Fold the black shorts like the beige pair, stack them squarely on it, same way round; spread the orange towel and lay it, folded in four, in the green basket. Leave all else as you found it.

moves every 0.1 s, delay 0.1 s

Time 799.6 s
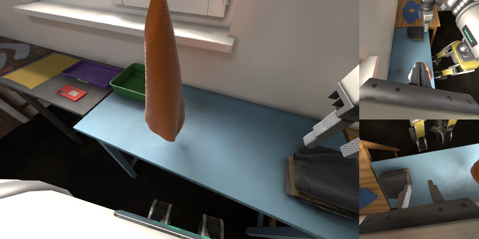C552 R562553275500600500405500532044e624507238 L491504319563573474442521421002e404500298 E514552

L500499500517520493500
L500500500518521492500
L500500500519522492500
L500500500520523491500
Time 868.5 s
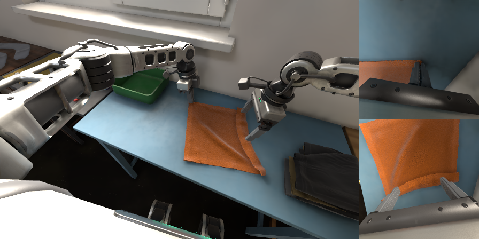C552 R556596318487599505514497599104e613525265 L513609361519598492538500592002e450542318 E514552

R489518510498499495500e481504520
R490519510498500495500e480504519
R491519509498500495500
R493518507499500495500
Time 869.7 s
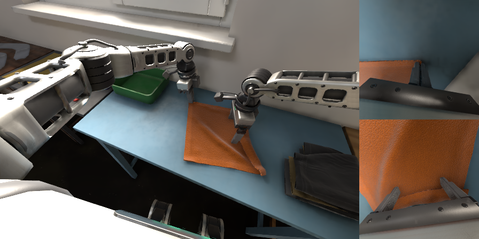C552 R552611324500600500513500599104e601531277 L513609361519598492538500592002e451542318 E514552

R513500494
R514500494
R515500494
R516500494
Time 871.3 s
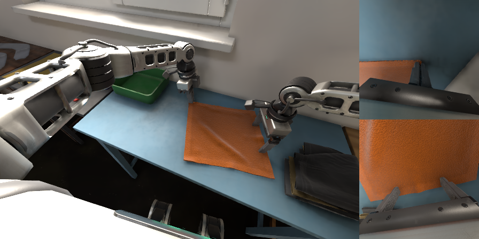C552 R574611315500600500513500599104e615530262 L513609361519598492538500592002e451542318 E514552

hold
hold
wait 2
R500496500 L500495500501500501500
R501489500 L500485500502499501500
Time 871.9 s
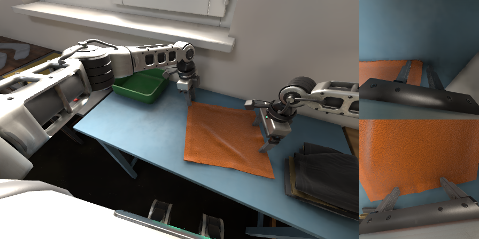C552 R574611315500600500513500599104e615530262 L513609361519598492538500592040e451542318 E514552

R502484499 L500478499502498501500
R503483498e503489495 L499477497502497502500
R502483495501500500500 L499478490503497502500
R499483491502500500500 L497478479503497502500
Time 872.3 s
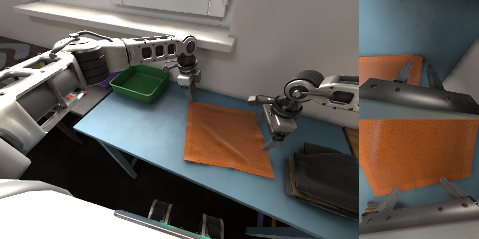C552 R574606314500600500513500599104e616527261 L513602360517598496536498593040e448538318 E514552

R497485486502500500500 L495480469503496503500
R497486484502500500500 L494482462503496503500
R497490482 L495488458502496503500
R496493482501500500500 L496494458502496503500
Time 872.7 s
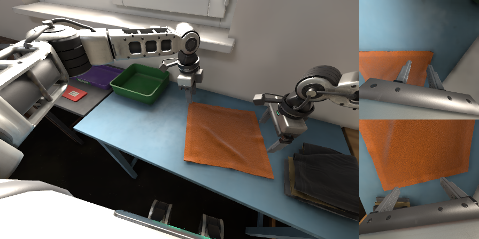C552 R574600309500600503513497599104e619524256 L512594348513599502531494595040e439533318 E514552

R495496481502501500500 L498499457501496503500
R495497479 L500500456501497503500e498495500
R494497477501501499500 L501500455502497502500e501493501
R494497477501501499500e505497489 L502500455502497502500e504495502
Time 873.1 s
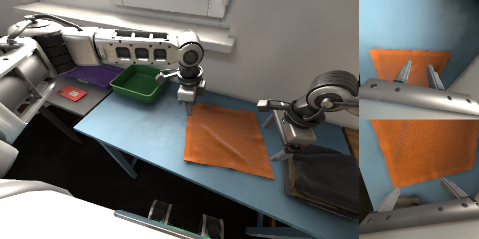C552 R572597301500600506513494599104e622523250 L511592330509599505526493596040e435531318 E514552

R494498477502501500500e505494488 L501500457501496502500
R494499478e504497489 L501500459501496502500
R495501480501501500500 L500502462501497502500
R495501482 L499503466500497502500
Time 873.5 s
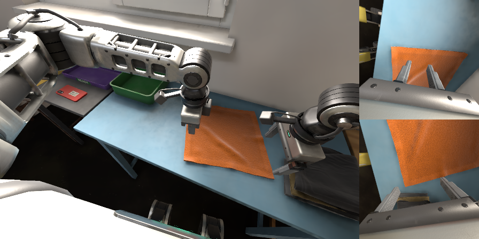C552 R569596291501600508515492599104e625522245 L511592312506599509521490597040e437529318 E514552

R496503483 L498507471500497502500
R497507485500500500500 L497514474500498502500
R497509487501500500500 L497517477500498501500
R497509489 L497518480500498501500
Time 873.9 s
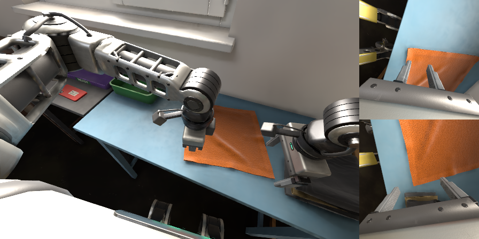C552 R567598283501600509515491598104e626524241 L510596297502599510517490598040e443532319 E514552

R498507492 L498514486
L499507493
R500501499
hold
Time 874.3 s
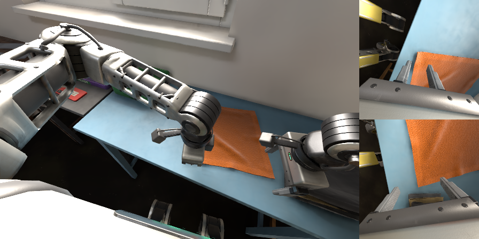C552 R567600281501600510515490598104e626525241 L510600292501599510516490598040e445534319 E514552

hold
R500504500500500500460 L501504500
R501508500500500500460 L501508500
R501511500499501500460 L501511499499500500500
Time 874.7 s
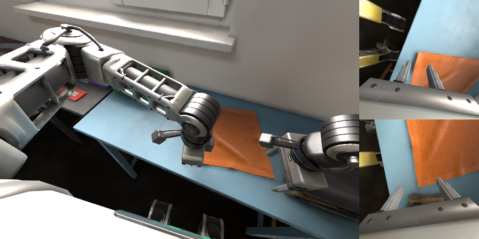C552 R567602280501600510515490598064e626526241 L510602292501600510516490598040e445535319 E514552

R501512500499501500476 L501512499499501500500
R501513500499501500500 L501513499
R501514500 L501514499499501500500
R501513500 L500514499
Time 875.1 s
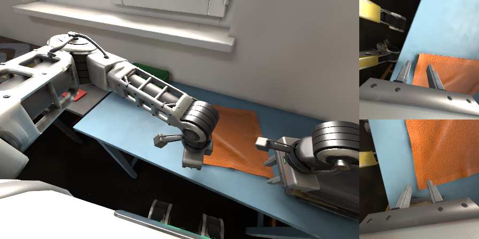C552 R567606280501600508517492598040e626527242 L510607292501600509517491598040e446538318 E514552

R500513500 L500513499
R500511500499501500500 L500511500
R500509500 L500508500
R500505500500500500500 L500505500
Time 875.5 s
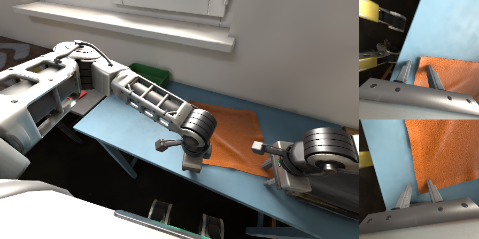C552 R567612280501600507517492598040e625530244 L510612292501600508517492598040e446541318 E514552

hold
hold
R500501501500500500494 L500503501500500500494
R501501503 L501503502
